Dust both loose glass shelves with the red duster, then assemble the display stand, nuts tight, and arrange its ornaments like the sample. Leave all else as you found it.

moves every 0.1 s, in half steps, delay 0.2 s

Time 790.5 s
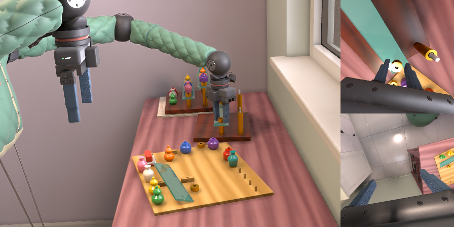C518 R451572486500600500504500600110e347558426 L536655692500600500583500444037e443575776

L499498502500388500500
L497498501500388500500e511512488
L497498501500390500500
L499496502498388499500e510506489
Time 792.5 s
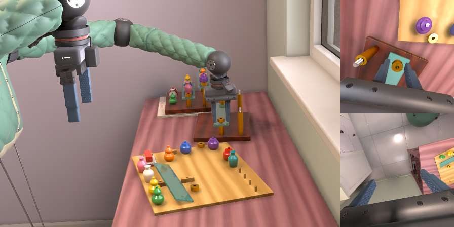C518 R451572486500600500504500600110e347557426 L536655693500600500406500466037e443579776

L498496504500496500500
hold
hold
L497498501500500500471
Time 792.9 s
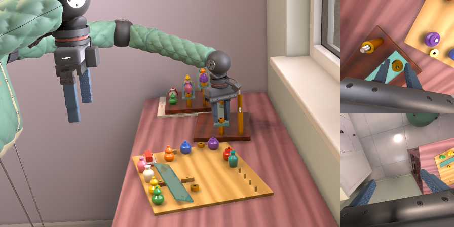C518 R451572486500600500504500600110e347557426 L536655693500600500410500457037e442580776

hold
hold
hold
L499498502500508500500
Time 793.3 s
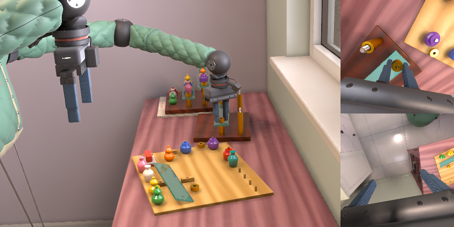C518 R451572486500600500504500600110e347557426 L536655693500600500410500456025e442580776

L499498502500546500500e509496491
L499498502500586500500
L499498502500606500500
L499498502498610499500e505498494
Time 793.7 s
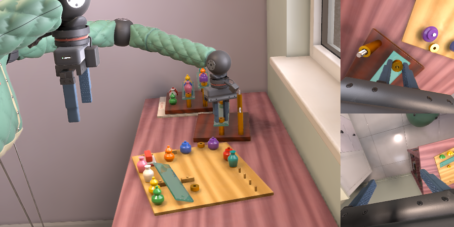C518 R451572486500600500504500600110e347558426 L536655693500600500401500488025e443579776

L499498502498610499500
L499498502500610500500
L499498502501612498500e509498491
L499498502501612498500
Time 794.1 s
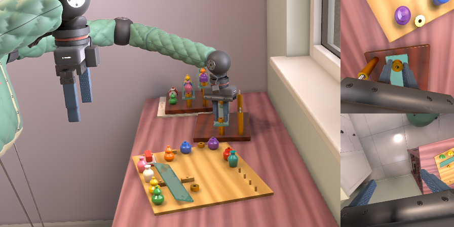C518 R451572486500600500504500600110e347557426 L536655693500600500423500564025e443578776

L499498502500610500500
L499498502500608500500e510500489
L499498502500612500500
L500498500500610500500e510498489
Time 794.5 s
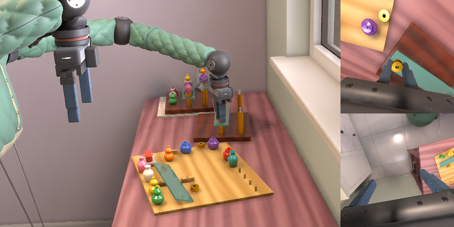C518 R451571486500600500504500600110e347557426 L536655693500600500494500600025e443577776

L500498500500612500500
L500498500501610498500e509496491
L500498500499610497500
L500498500500610500500
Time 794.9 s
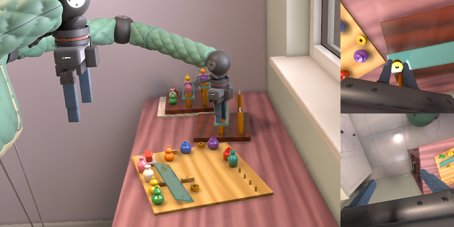C518 R451572486500600500504500600110e347557426 L536655693500600500569500572025e443576776

L500498500500612500500e510498489
L500498500498610499500
L499498502498610499500
L499498502500612500500e510500489
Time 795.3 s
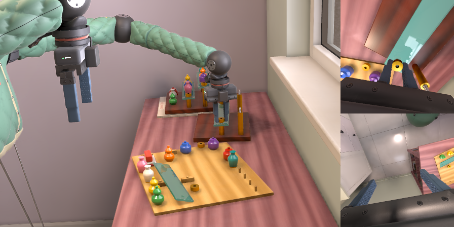C518 R451572486500600500504500600110e347557426 L536655692500600500600500499024e443575776

L499498502498612499500
L499498502498612499500e510500489
L501498503500612500500
L501498503500610500500e510502489
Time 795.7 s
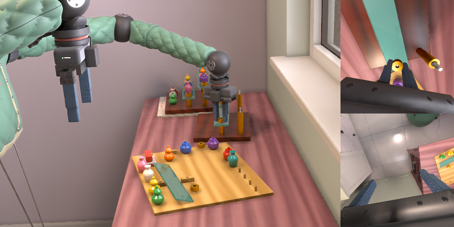C518 R451572486500600500504500600110e347557426 L536655693500600500567500426024e443574776

L501498503500612500500
L502498501500610500500e510498489
L502498501498610499500
L502498501498604499500
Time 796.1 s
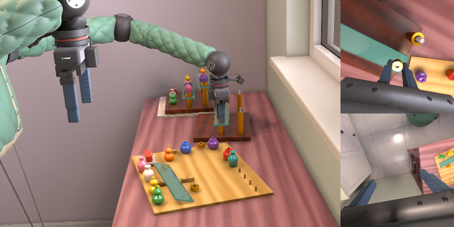C518 R451571486500600500504500600110e347557426 L536655693500600500482500402024e444574776

L500498500498566499500e510504489
L500498500
hold
hold
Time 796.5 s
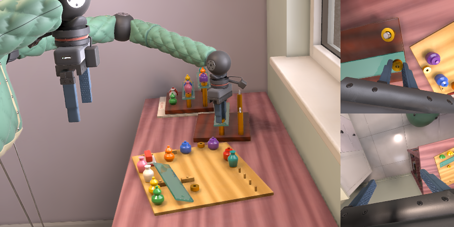C518 R451571486500600500504500600110e347557426 L536655693500600500445500416024e444573776

L500498500498500499513
hold
hold
hold
L496498503500474500500
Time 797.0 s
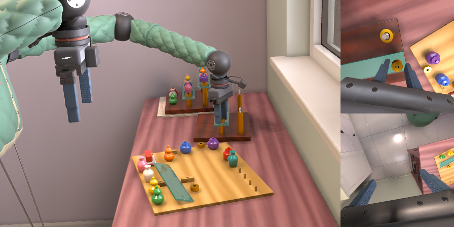C518 R451572485499600500504500600110e347557426 L536655692500600500445500416037e444573776

L496498503500432500500
L498498504500400500500e510502489
L499496502500390500500
L500496500500388500500
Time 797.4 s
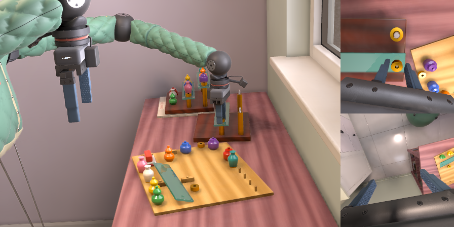C518 R451571486500600500504500600110e347557426 L536655693500600500496500400037e444574776

L497500501500390500500e506512492
L499498502500392500500
L498496504500390500500e505502494
L496498503500390500500
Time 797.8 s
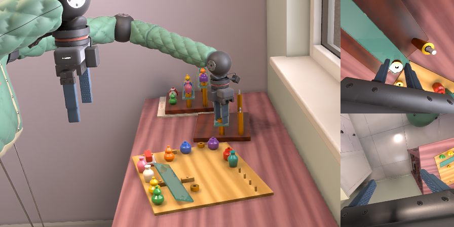C518 R451572486500600500504500600110e347557426 L536655692500600500562500422037e443575776

L497496501500390500500
L498496499500392500500e506508492
L499498502500392500500
L499498502500390500500e506506492
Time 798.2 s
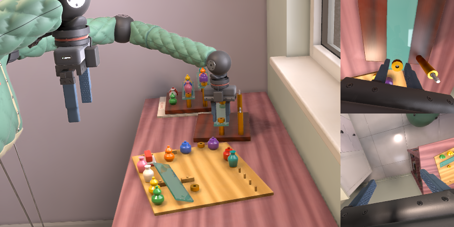C518 R451571486500600500504500600110e347557426 L536655692500600500600500501037e443575776

L498500504500388500500
L499498502500390500500e506508492
L497498501500388500500
L497496501500390500500e510504489
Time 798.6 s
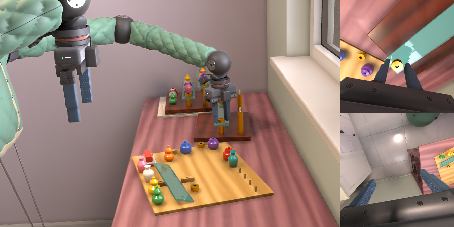C518 R451572486500600500504500600110e347557426 L536655693500600500574500567037e443576776

L496498503500388500500
L499496502500390500500
L499498502500392500500e506508492
L499498502498390499500
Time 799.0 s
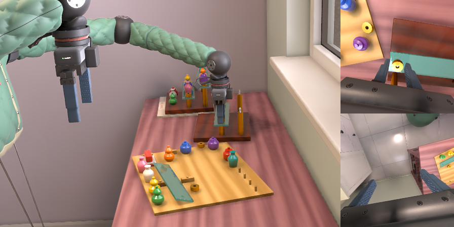C518 R451572486500600500504500600110e347557426 L536655693500600500502500600037e443577776

L499498502498388499500e505504494
L496498503500390500500
L497496501500388500500
L497498501500388500500e506508492
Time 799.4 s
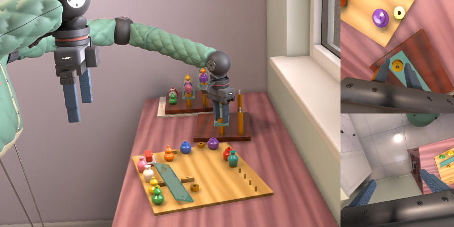C518 R451572486500600500504500600110e347558426 L536655693500600500429500570037e443578776

L499498502500390500500
L499498502500388500500
L497498501498392499500e506510492
L497498501498412499500
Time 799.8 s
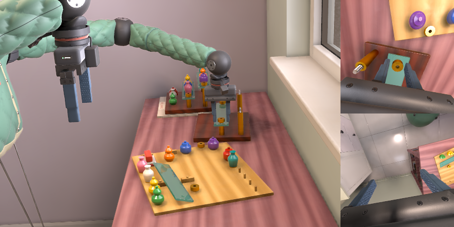C518 R451572486500600500504500600110e347557426 L536655693500600500400500496037e443579776

L499496502500456500500
hold
hold
hold
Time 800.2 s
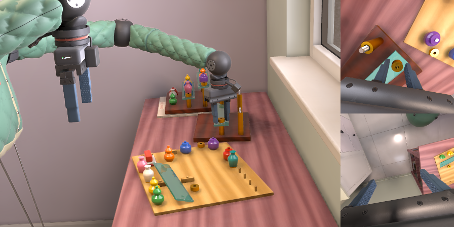C518 R451572486500600500504500600110e347557426 L536655693500600500410500457037e443579776

L499496502500500500471
hold
hold
hold
L498498504498526499500
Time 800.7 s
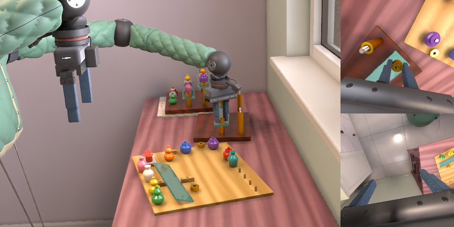C518 R451572486500600500504500600110e347557426 L536655692500600500410500457025e443579776

L498498504498568499500e509498491
L498498504501600498500
L499498502501610498500
L499498502501610498500e510500489
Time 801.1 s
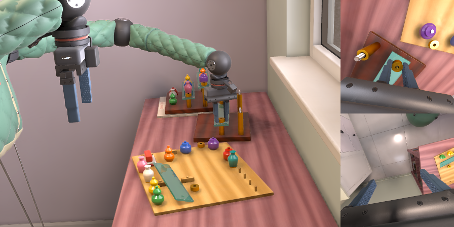C518 R451572486500600500504500600110e347557426 L536655692500600500400500509025e443579776

L499498502500610500500
L499498502500610500500e509494491
L499498502501610498500
L499498502501610498500
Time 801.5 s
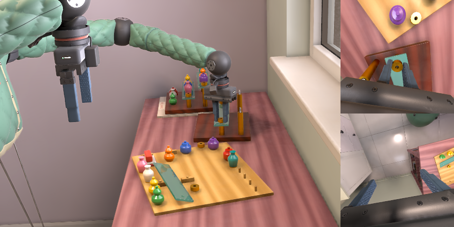C518 R451572486500600500504500600110e347557426 L536655693500600500431500572025e443578776

L499498502500612500500e510500489
L499498502500610500500
L499498502500612500500e510498489
L499498502500612500500
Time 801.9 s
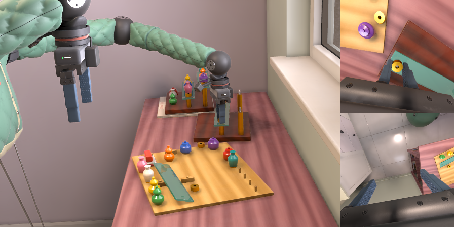C518 R451571486500600500504500600110e347557426 L536655693500600500505500600025e443577776

L500498500500610500500e510500489
L500498500499610497500
L500498500499612497500e509496491
L497498501500612500500
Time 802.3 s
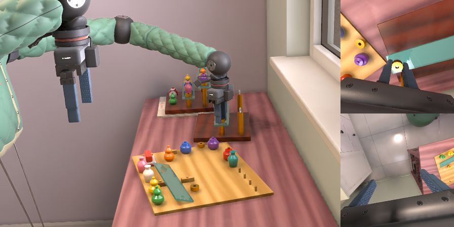C518 R451572486500600500504500600110e347557426 L536655693500600500576500565024e443576776

L497498501500612500500
L499498502500612500500e510500489
L499498502500610500500
L499498502500612500500e510498489
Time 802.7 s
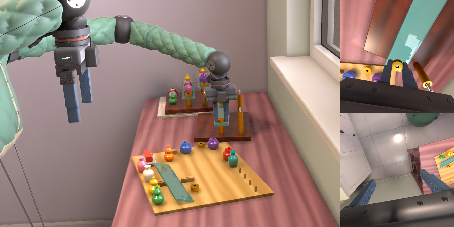C518 R451571486500600500504500600110e347557426 L536655693500600500599500489024e443575776

L499498502500610500500
L499498502501612498500
L499498502501612498500e510502489
L499498502500612500500
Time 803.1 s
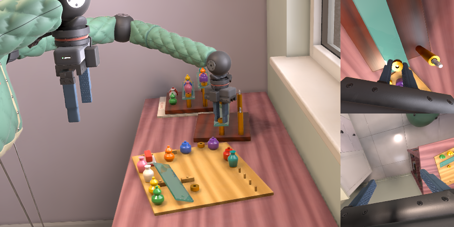C518 R451572486500600500504500600110e347557426 L536655693500600500560500420024e443575776

L499498502500608500500e510500489
L499498502500610500500
L499498502500612500500e510500489
L499498502500588500500
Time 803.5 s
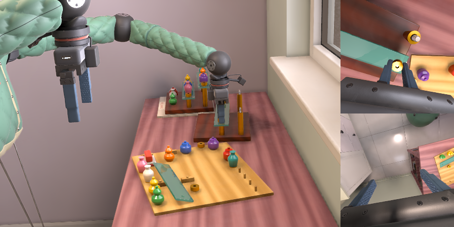C518 R451572486500600500504500600110e347557426 L536655693500600500482500402024e444574776

L500498500500544500500
hold
hold
L499498502498500499513
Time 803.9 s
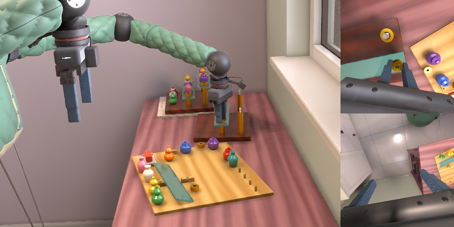C518 R451571486500600500504500600110e347557426 L536655693500600500445500416024e444574776

hold
hold
L497498501
L497498501500492500500
L497496501500456500500e510502489
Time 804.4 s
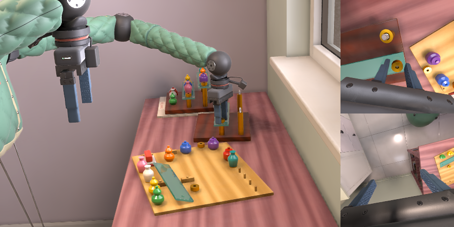C518 R451572485499600500504500600110e347557426 L536656692500600500445500417037e443574776

L499496502500416500500
L498498504500398500500e510504489
L496500503500394500500
L497496501500394500500
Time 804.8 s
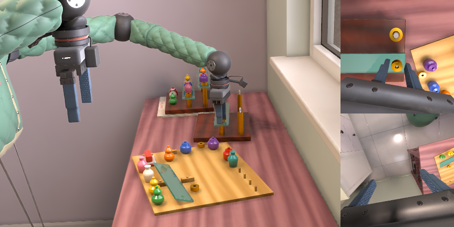C518 R451572486500600500504500600110e347557426 L536655692500600500483500401037e444574776

L497498501500396500500e510504489
L499496502500394500500
L499496502500396500500
L496498503500394500500e506508492
